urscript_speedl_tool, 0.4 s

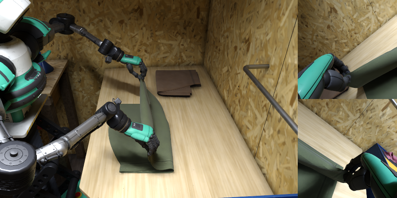R -16 661 681, 16 99 -1, 99 -17 -3, 0, tips 16 46 121, 20 61 125, 4 59 125, -12 54 122, -27 57 109. L -55 585 1100, 29 96 0, -96 29 2, 0, tips 15 -46 121, 17 -60 126, 4 -57 125, -12 -52 122, -28 -55 109. Base. Camera 773, -1 54 84, 100 2 0

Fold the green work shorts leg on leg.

speedl(in_tool([0.001, -0.044, 0.024, -0.03, -0.01, 0.00]), a=5) # right
rq_move(255) # right
set_thumb([0.000, 0.000, 0.000]) # right
set_index([0.000, 0.000, 0.000]) # right
set_middle([0.000, 0.000, 0.000]) # right
set_ring([0.000, 0.000, 0.000]) # right
set_little([0.000, 0.000, 0.000]) # right
speedl(in_tool([0.000, 0.102, 0.045, 0.16, -0.01, 0.00]), a=5) # left
rq_move(255) # left
set_thumb([0.000, 0.000, 0.000]) # left
set_index([0.000, 0.000, 0.000]) # left
set_middle([0.000, 0.000, 0.000]) # left
set_ring([0.000, 0.000, 0.000]) # left
set_little([0.000, 0.000, 0.000]) # left
set_base([0.000, 0.000, 0.000])
